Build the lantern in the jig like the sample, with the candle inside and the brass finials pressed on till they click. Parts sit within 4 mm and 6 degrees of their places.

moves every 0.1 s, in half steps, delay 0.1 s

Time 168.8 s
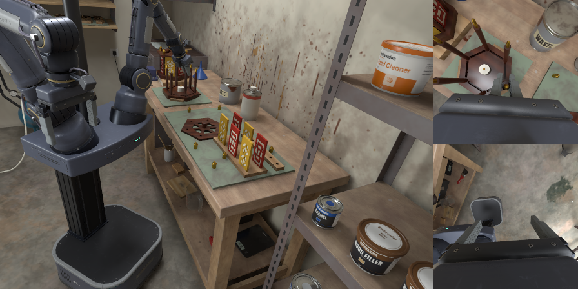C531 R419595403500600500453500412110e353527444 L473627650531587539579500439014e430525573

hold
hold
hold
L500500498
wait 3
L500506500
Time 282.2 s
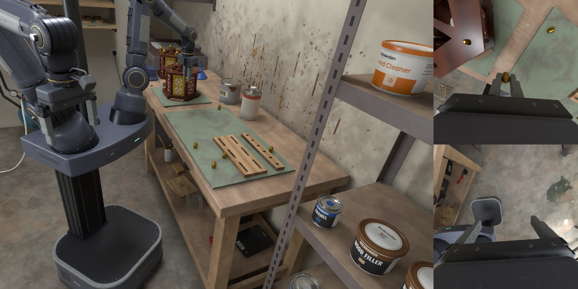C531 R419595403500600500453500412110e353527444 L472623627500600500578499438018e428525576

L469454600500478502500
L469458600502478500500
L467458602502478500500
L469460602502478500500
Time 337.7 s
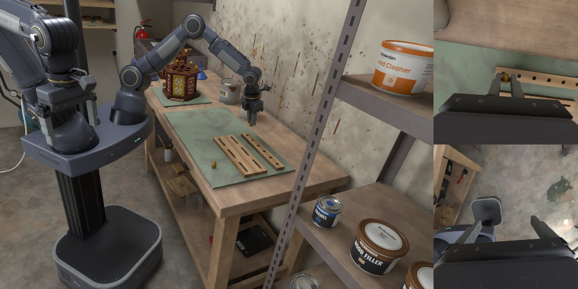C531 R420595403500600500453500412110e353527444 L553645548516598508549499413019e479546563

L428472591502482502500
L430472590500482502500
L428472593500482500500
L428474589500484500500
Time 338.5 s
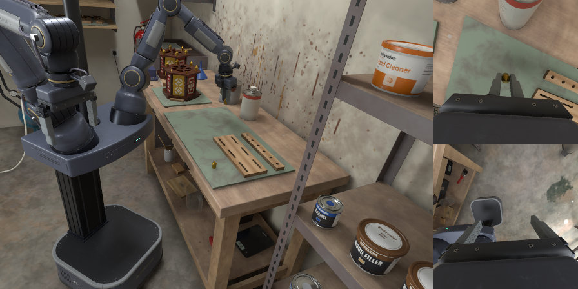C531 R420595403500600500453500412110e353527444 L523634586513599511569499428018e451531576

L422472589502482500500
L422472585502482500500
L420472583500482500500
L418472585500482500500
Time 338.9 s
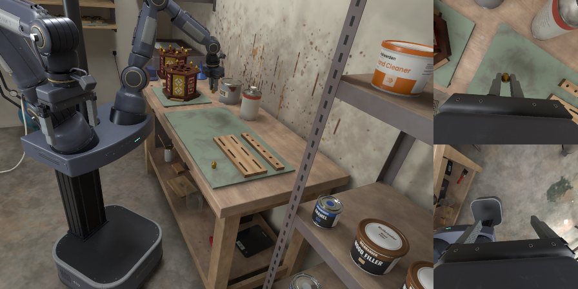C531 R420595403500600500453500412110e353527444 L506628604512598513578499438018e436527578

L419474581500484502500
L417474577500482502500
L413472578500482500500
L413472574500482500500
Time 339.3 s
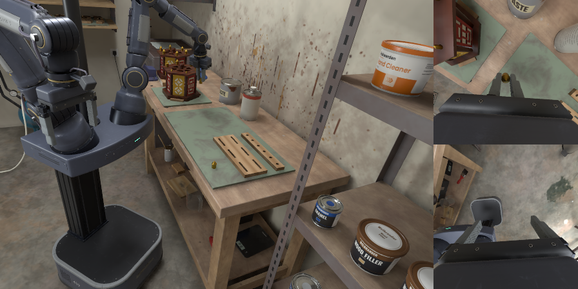C531 R420595403500600500453500412110e353527444 L489623620509599514586499448018e425526576

L411472574502482500500
L409474572502482502500
L407474570500482500500
L407474566500482500500
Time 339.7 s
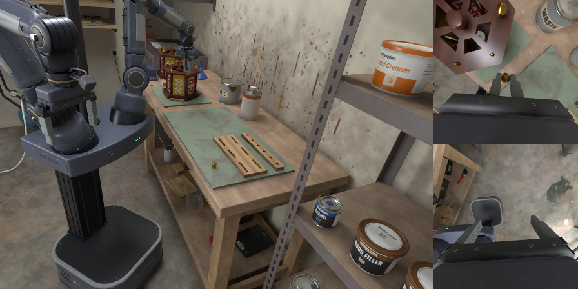C531 R419595403500600500453500412110e353527444 L469617636507599515592499460018e419525573

L408476564500482500500
L416484559500486502500
L431494548502488502500
L458508529502492500500
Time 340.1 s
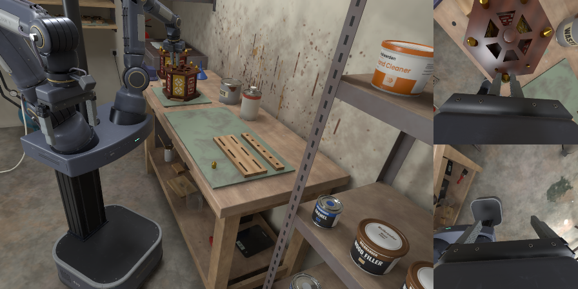C531 R419595403500600500453500412110e353527444 L452614648505599516595500470018e419525573

L481516513
L494514504
hold
hold
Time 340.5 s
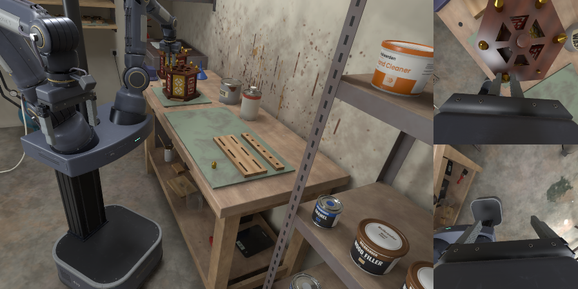C531 R419595403500600500453500412110e353527444 L449616649505598517596500472018e421525573

hold
L500500500
hold
L500506502
L502510504500500502500
L502516504
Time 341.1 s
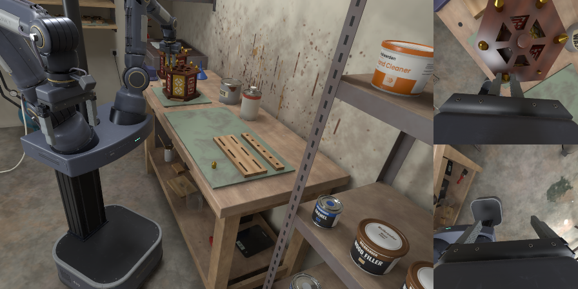C531 R419595403500600500453500412110e353527444 L449618650505598517596500472018e423525574

L500516502
L498518500
L498516500500500500510
L500510500498500500508
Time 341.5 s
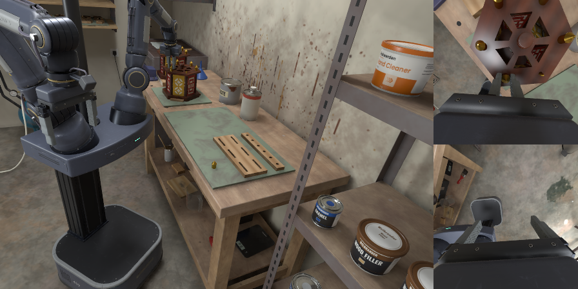C531 R419595403500600500453500412110e353527444 L449621650505598517596500472018e426525575

hold
hold
L498500500
L496486498492500501500
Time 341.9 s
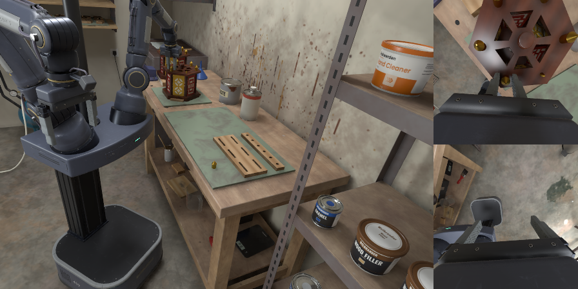C531 R419595403500600500453500412110e353527444 L450622650504599516596500472026e427526575

L496474494484500505500
L498468494480500507500
L498470494480500507500
L500482496486500503500
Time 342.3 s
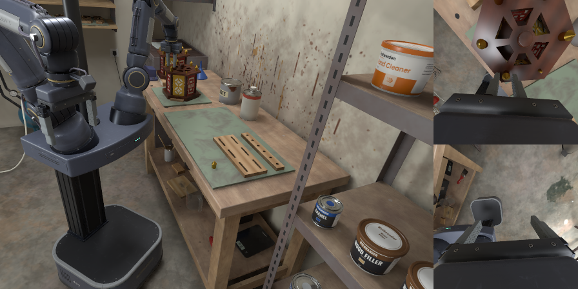C531 R419595403500600500453500412110e353527444 L449616649501600503596500472026e433527577

L500494498
hold
L498498500500500500474
hold
hold
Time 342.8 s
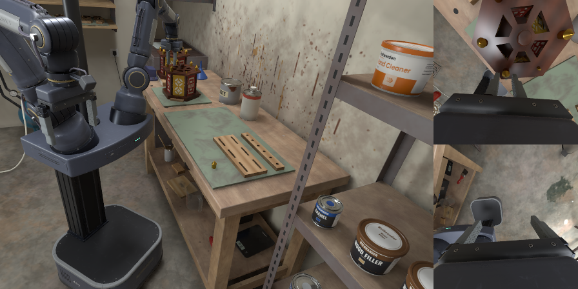C531 R419595403500600500453500412110e353527444 L449615649500600500596500472026e435527578

hold
hold
hold
hold
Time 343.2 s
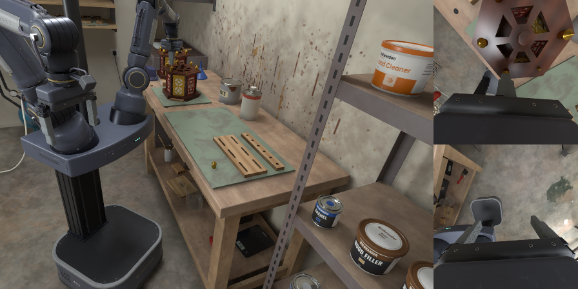C531 R419595403500600500453500412110e353527444 L449615649500600500596500472000e435527578

L500506500
L498514500
L498518500
L498522498
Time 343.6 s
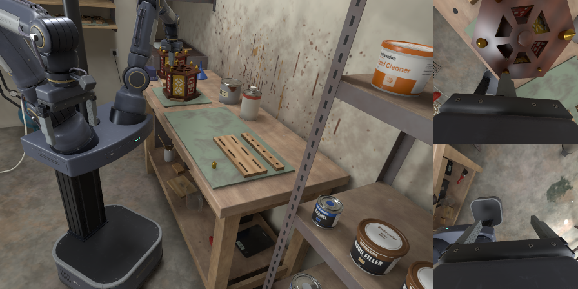C531 R419595403500600500453500412110e353527444 L449616649500600500596500472000e436527578

L500526498
L500528498
hold
L500530498
hold
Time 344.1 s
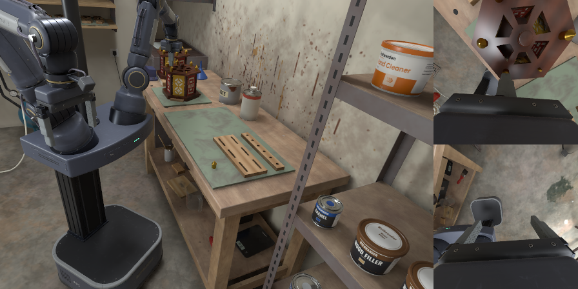C531 R419595403500600500453500412110e353527444 L449616649501600501596499472000e437528578

hold
L502536496
L500542496
L500544496
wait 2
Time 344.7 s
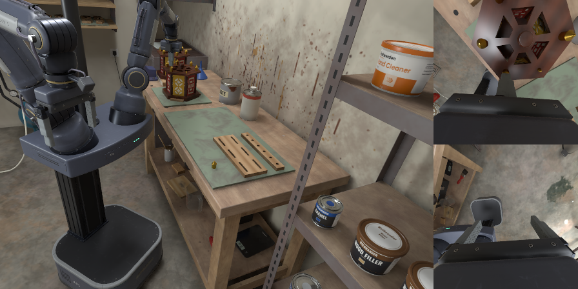C531 R419595402500600500453500412110e353527444 L449617649501600502596499472000e438528579

L502518494
L502494494
L500482494
L501474488500504500540
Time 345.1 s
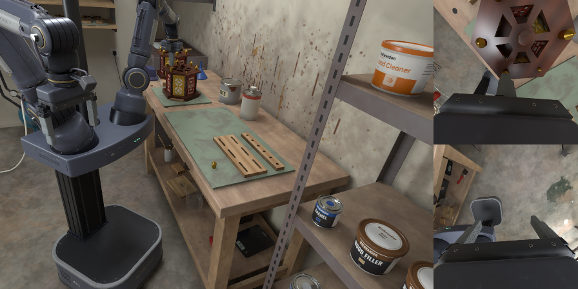C531 R420595403500600500453500411110e353528444 L449615649500600500596500472000e434527577

L511482461500512500540
L522494435500518500540
L532504412500526500540e411490476
L535512398500530500540
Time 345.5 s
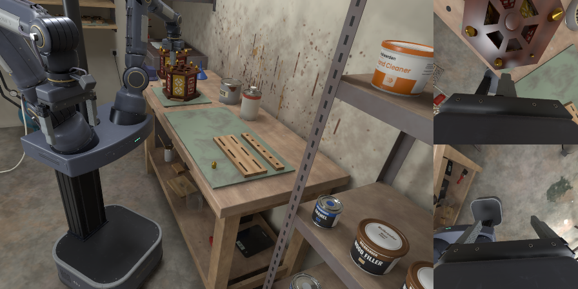C531 R419595403500600500453500412110e353527444 L454613637500600500592500460013e418525573

L539516390500532500529
L539516390500532500500
L539516390498532500500
L537516392498532500500
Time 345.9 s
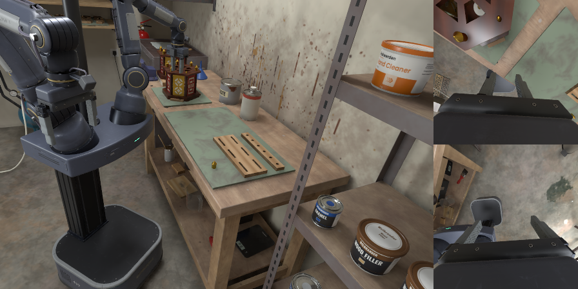C531 R419595403500600500453500412110e353527444 L462617614500600501580500440042e406526570

L539518392498532500500
L539518390498532500500
L537518390498532500500
L537516392498532500500
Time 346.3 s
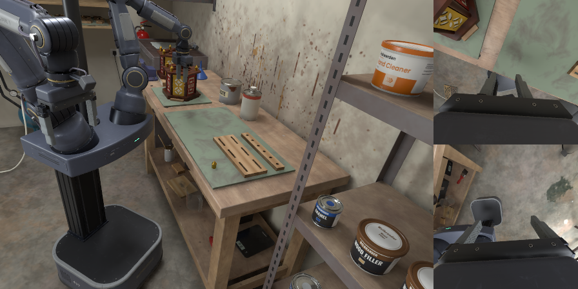C531 R419595403500600500453500412110e353527444 L471620591500600501563501423042e403527572

L539516394498532500500
L539518390498532500500
L539518394498532500500
L539518392498532500500
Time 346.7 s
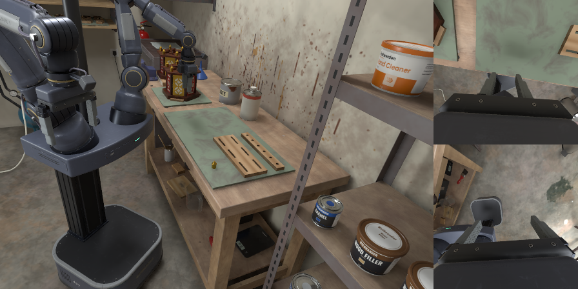C531 R419595403500600500453500412110e353527444 L479624568500600501544501410042e412526577

L541516390498532500500
L541516390498532500500
L539516390498532500500
L539516392498532500500
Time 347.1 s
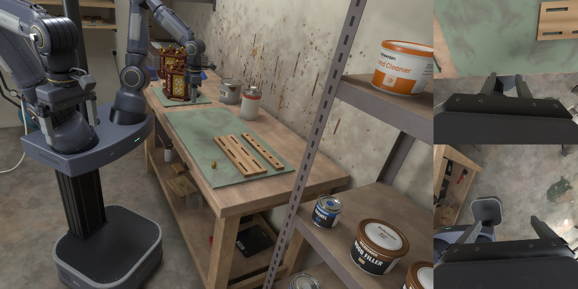C531 R420595403500600500453500412110e353527444 L488627545500600501521501402042e431527578

L539516392498532500500
L539518394498532500500
L539518390498532500500
L539516390498532498500
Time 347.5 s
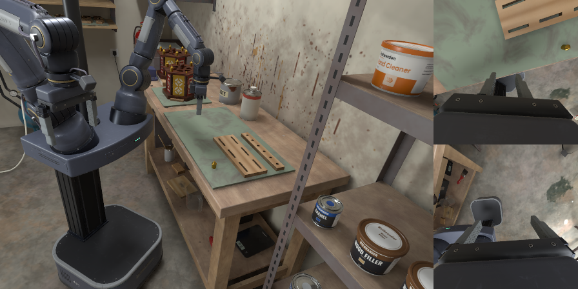C531 R420595403500600500453500412110e353527444 L496631523499600500498500400042e453531572

L539516392500532498500
L537516394500532498500
L537520394498532500500
L537524398498532500500
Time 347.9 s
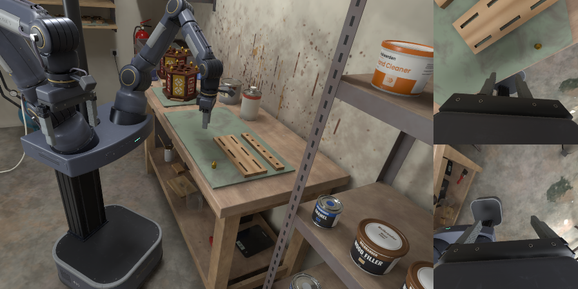C531 R420595403500600500453500412110e353527444 L505635499500600500475500403042e471538559

L537534402500530500500
L532546406498528498500
L525562427498522498500
L519570449498516498500e543556451
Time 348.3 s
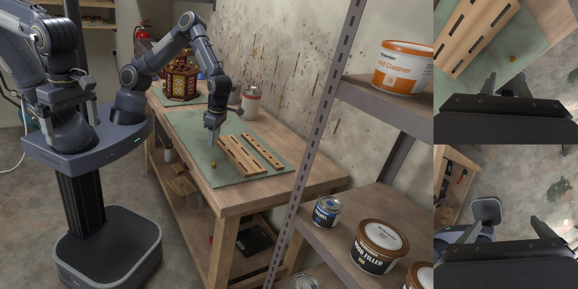C531 R420595403500600500453500412110e353527444 L512645480500600500456500410042e483549543

L512558475500510500500
L505538492
L500516502
L498508502
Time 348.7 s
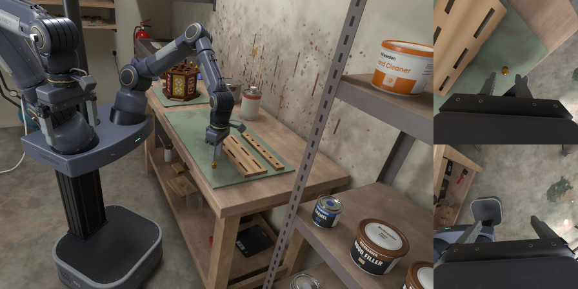C531 R420595403500600500453500412110e353527444 L514654476499600501452500412042e488556539

hold
hold
hold
L498506502
L498516502
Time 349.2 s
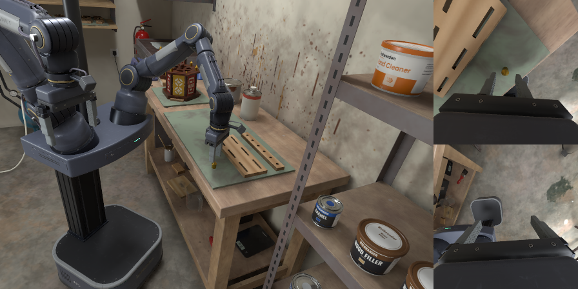C531 R420595403500600500453500412110e353527444 L514654476500600500452500412042e488556539

L500530502
L500538502
L500534502
L500522502498500498500
